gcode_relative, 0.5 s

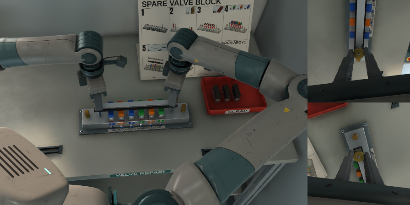R 516 -368 919, 0 0 -100, -91 42 0, 27. L 517 -117 921, 0 0 -100, -98 -18 0, 27. Base. Camera -112 -177 1854, 55 -11 -83, -11 -99 5

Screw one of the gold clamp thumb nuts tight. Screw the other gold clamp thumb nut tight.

T1 G91 G1 X-0.1 Y-0.7 Z0.1 A0.1 B0.0 C-0.3 S63.7
T2 G91 G1 X-0.1 Y-1.0 Z-0.1 A-0.3 B-0.3 C-0.3 S64.9
